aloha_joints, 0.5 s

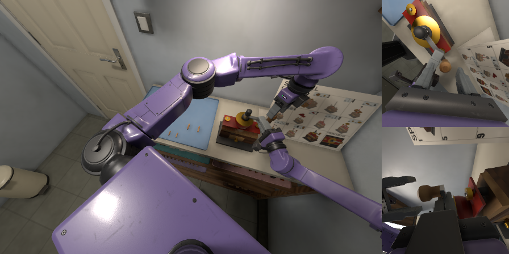R joints 90 37 57 106 132 -45 -111, 573 13 179, 67 74 0, 0 0 -100, 7. L joints 100 2 87 53 -42 -115 -22, 589 -15 246, 0 -1 -100, 93 -37 0, 54. Torso joints 810. Base. Head 40 58. Camera 103 44 662, 41 34 -85, 64 -77 0
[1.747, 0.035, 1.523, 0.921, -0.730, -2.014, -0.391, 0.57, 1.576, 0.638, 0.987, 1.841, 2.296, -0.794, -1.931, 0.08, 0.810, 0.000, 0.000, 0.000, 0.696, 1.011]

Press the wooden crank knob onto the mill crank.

[1.817, -0.005, 1.560, 0.836, -0.632, -2.139, -0.354, 0.64, 1.575, 0.637, 0.988, 1.840, 2.296, -0.793, -1.929, 0.00, 0.810, 0.000, 0.000, 0.000, 0.696, 1.011]
